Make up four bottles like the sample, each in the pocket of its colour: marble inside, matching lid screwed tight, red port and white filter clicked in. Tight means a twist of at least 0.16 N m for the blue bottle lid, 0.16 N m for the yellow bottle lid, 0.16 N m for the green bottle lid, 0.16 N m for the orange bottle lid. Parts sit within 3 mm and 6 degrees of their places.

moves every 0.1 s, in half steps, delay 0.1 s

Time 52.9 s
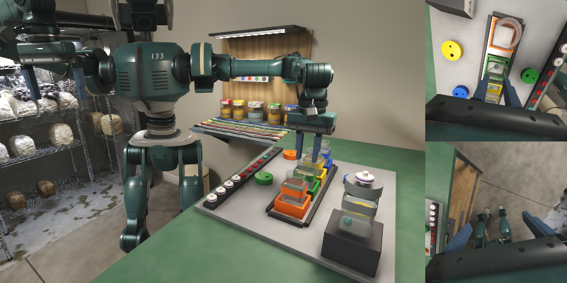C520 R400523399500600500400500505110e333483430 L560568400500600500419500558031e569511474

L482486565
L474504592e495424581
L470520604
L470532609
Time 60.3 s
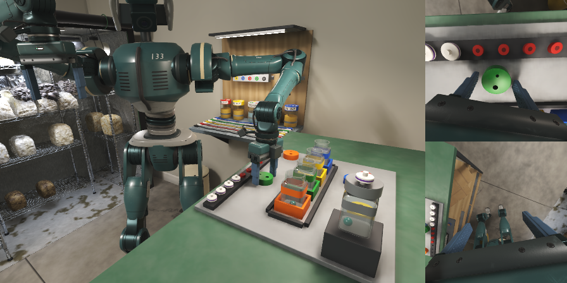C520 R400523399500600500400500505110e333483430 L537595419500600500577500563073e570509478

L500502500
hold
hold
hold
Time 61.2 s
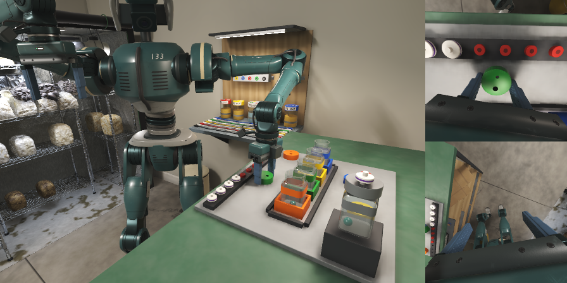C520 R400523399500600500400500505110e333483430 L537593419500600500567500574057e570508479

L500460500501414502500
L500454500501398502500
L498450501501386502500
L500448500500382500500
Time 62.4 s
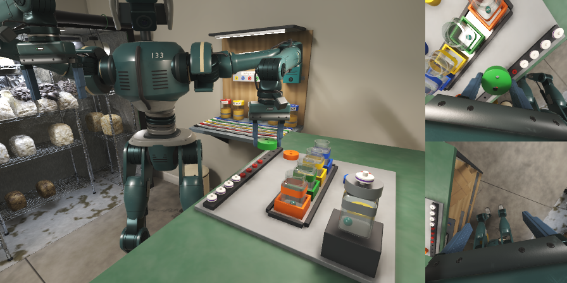C520 R400523399500600500400500505110e333483430 L539564417500600500401500488057e569501485

L535488469501380502500
L539498468501380502500
L539502468500380500500
L539504468500380500500
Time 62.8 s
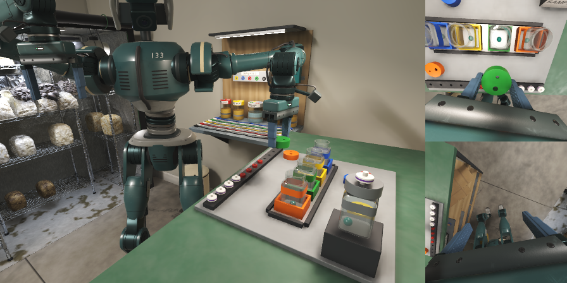C520 R400523399500600500400500505110e333483430 L547562410500600500453500412057e570503482

L539506468500380500500
L539510468501380502500
L539512468501382502500
L537512468500386500500
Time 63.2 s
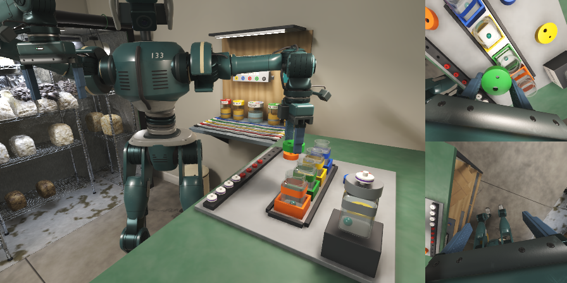C520 R400523399500600500400500505110e333483430 L555564403499600500536500407057e570507477

L532512472502396499500
L526510479500418500500
L518506486500444500500
L510502492500470500500
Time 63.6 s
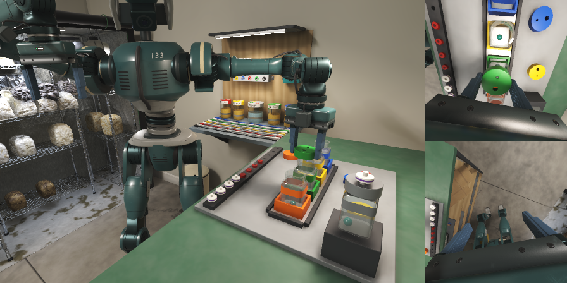C520 R400523399500600500400500505110e333483430 L560566399500600500576500435057e569511474

hold
hold
hold
L497508499
L495516498
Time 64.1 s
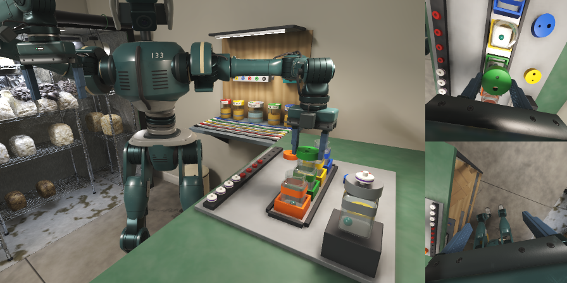C520 R400523399500600500400500505110e333483430 L560566399500600500579500439057e569511473

L495520498
L497516499
L500510500
hold
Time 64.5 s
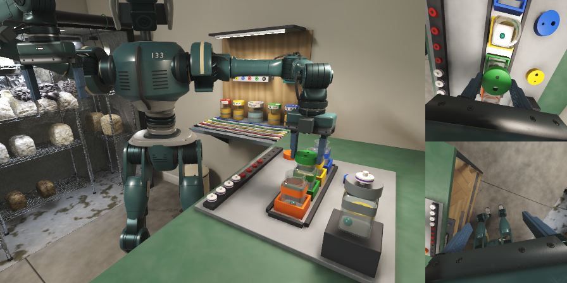C520 R400523399500600500400500505110e333483430 L560570398500600500579500439057e569512473

hold
hold
L500508500
L500514500500504500500
L500512500500532500500
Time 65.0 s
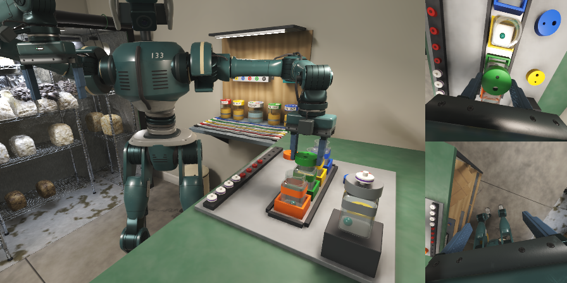C520 R400523399500600500400500505110e333483430 L560571399500600500579500439057e569512473

L500506500499566498500
L502506499497594499500
L502506499497608499500
L501506497497616499500
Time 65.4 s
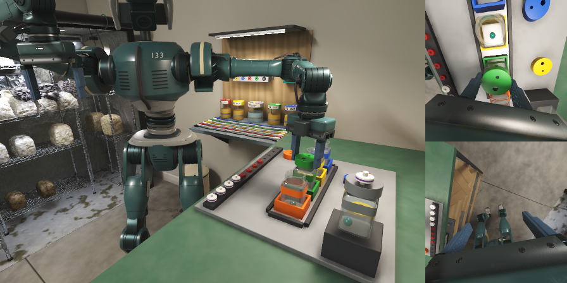C520 R400523399500600500400500505110e333483430 L560572399499600501530501405057e569512473

L501506497497616497500
L501504497497616499500
L501504497497616499500
L501504497496618500500
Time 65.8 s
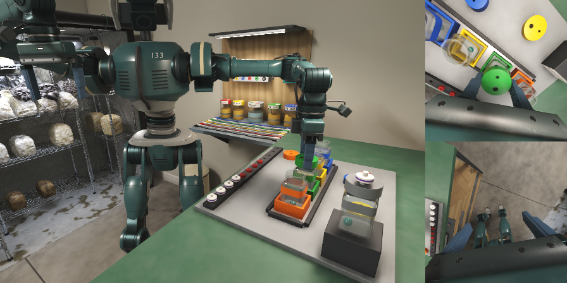C520 R400523399500600500400500505110e333483430 L560572399500600502451501413057e569513472

L500504496496618500500
L500504496496618500500
L499504496498618501500
L499504496498616501500
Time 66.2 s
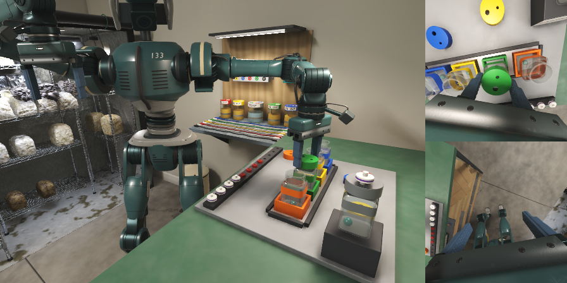C520 R400523399500600500400500505110e333483430 L560572399501600501403501478057e569513473

L499504496498616501500
L497504497498618501500
L497504497498618501500
L497504497498618501500
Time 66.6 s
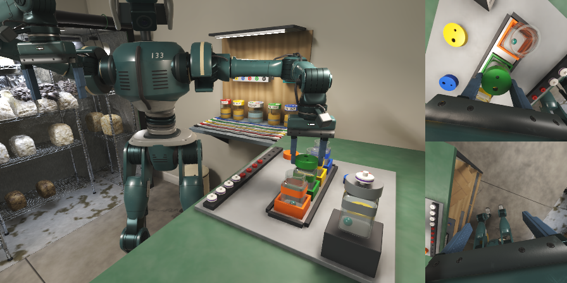C520 R400523399500600500400500505110e333483430 L560572399501600500412501548057e569512473

L497504497498616501500
L495504498500618500500
L495504498500618500500
L495504498500618500500
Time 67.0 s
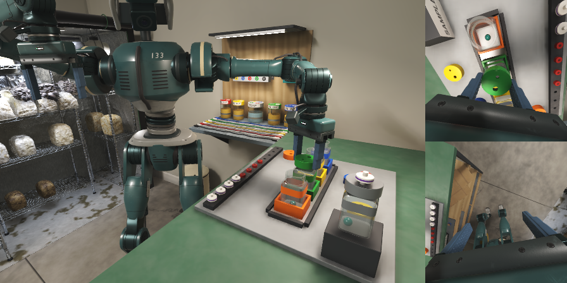C520 R400523399500600500400500505110e333483430 L560572399501600500476500597057e569513473

L497504499501618502500
L497504499500618500500
L497504499500618500500
L497504499500618500500
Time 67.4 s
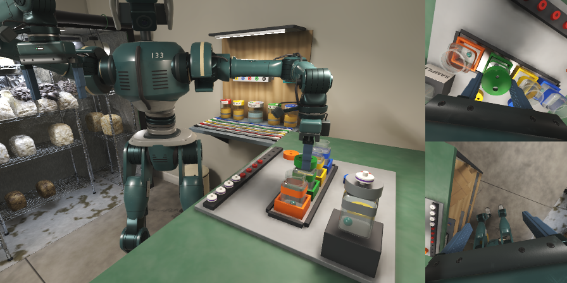C520 R400523399500600500400500505110e333483430 L560572399501600500555500583057e569513473

L497504499500616500500
L498504501498604501500
L498504501498588501500
L500504500500554500500
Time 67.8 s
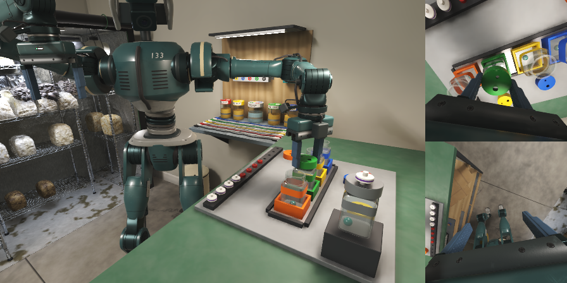C520 R400523399500600500400500505110e333483430 L560572399500600500598500521057e569513473

hold
hold
hold
hold
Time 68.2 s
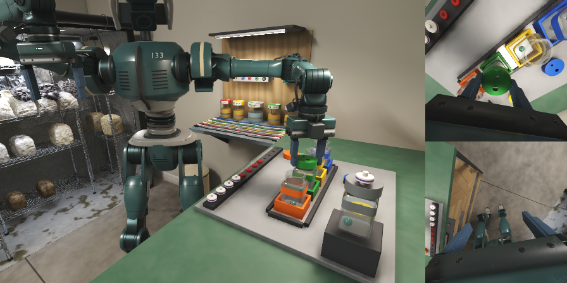C520 R400523399500600500400500505110e333483430 L560572399500600500600500506057e569513473

hold
hold
hold
hold
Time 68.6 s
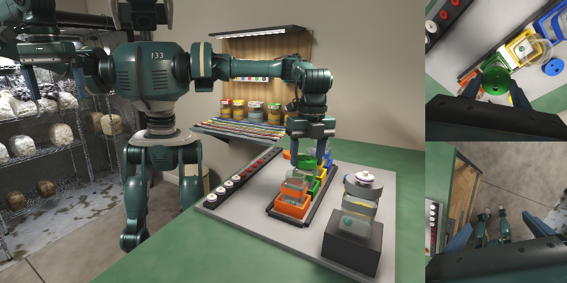C520 R400523399500600500400500505110e333483430 L560572399500600500600500506057e569513473

L500504500498500501513
hold
L500504500500500500500
hold
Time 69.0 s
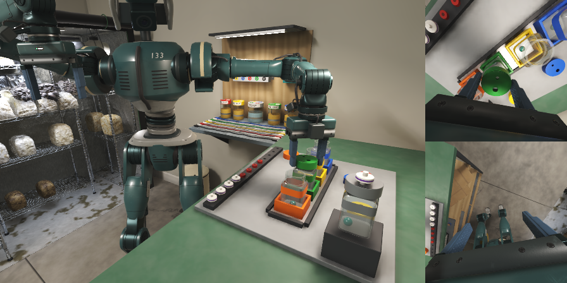C520 R400523399500600500400500505110e333483430 L560573399500600500600500506070e569513473

L499498498500484500500
L500498500500454500500
L500500500500422500500
L500500500500400500500
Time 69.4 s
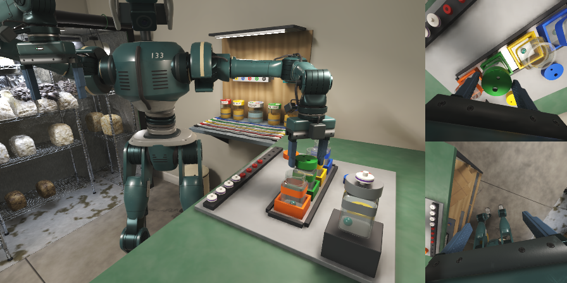C520 R400523399500600500400500505110e333483430 L560573398500600500596500527070e569513473

L500500500501390502500
L500500500501384502500
L500500500501384502500
L500500500500384500500
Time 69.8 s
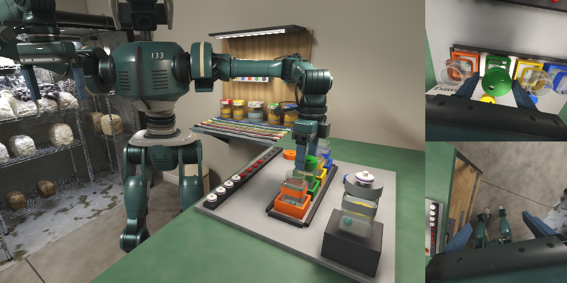C520 R400523399500600500400500505110e333483430 L560573398500600500540500592070e569513473

L500500500501384502500
L501500502501384502500
L501500502501384502500
L500500500500384500500
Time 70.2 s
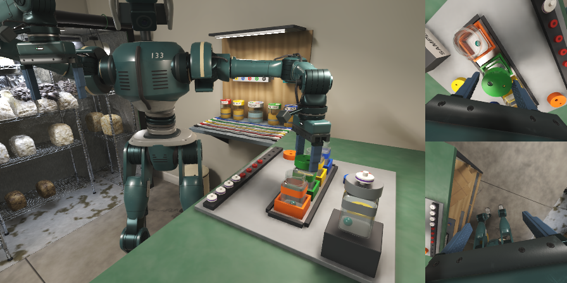C520 R400523399500600500400500505110e333483430 L560573399500600500458500591070e569513473

L500500500500384500500
L500500500501384502500
L500500500501384502500
L500500500501384502500
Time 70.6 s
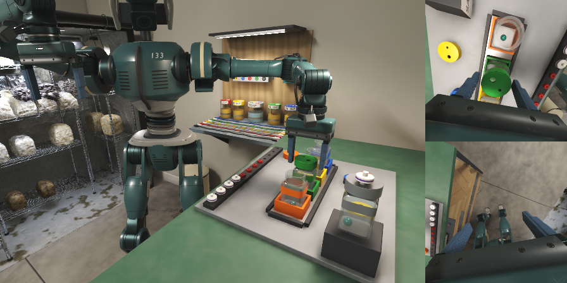C520 R400523399500600500400500505110e333483430 L560573399500600500409500540070e569513473

L500500500500384500500
L500498500500384500500
L500498500501384502500
L500500500501384502500
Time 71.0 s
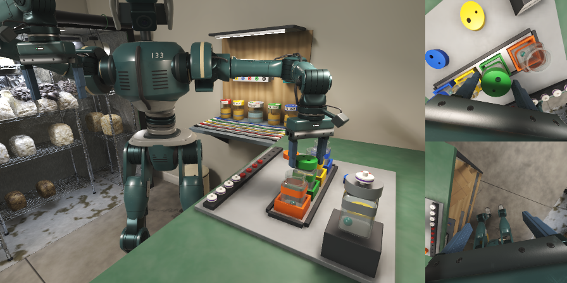C520 R400523399500600500400500505110e333483430 L560572399500600500408500460070e569513473

L500500500501390502500
L500500500501402502500
L501500502500428500481
L501500502500462500500
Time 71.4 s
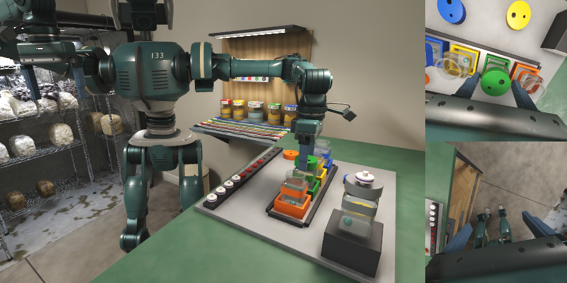C520 R400523399500600500400500505110e333483430 L560572399500600500464500407069e569513473

L500500500
hold
hold
hold
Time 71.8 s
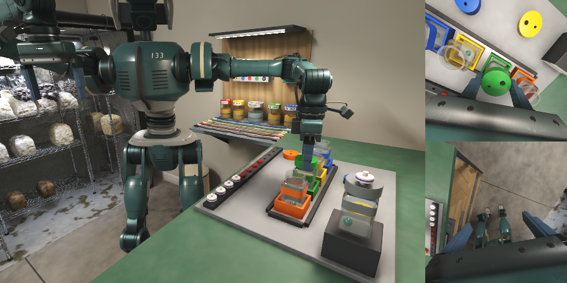C520 R400523399500600500400500505110e333483430 L560572399500600500469500405057e569513473

L500500500500516500500
L500502500500546500500
L500502500500578500500
L500502500499600498500
